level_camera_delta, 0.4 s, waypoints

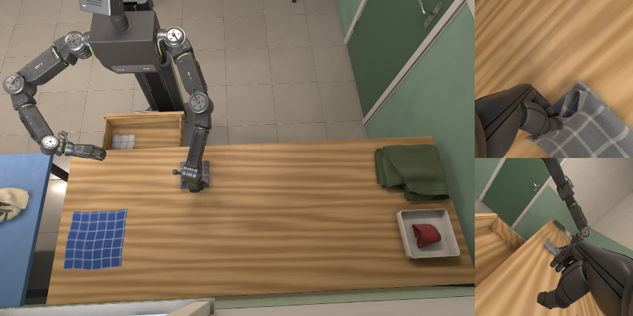R -646 1303 556, 35 94 0, 94 -35 1, 44, tips 13 11 105, 18 68 106, 3 68 105, -11 68 102, -23 69 92. L -208 1401 454, -2 80 60, -2 -60 80, 0, tips 11 -33 105, 14 -45 106, 3 -41 107, -10 -38 102, -24 -40 92. Base. Camera 2217, 0 92 38, 100 0 0

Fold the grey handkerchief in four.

R500500500500500500501t500500500i500500500m500500500r500500500l500500500 L499506499498500500500t503480493i502514495m501507496l500500500 B500500500
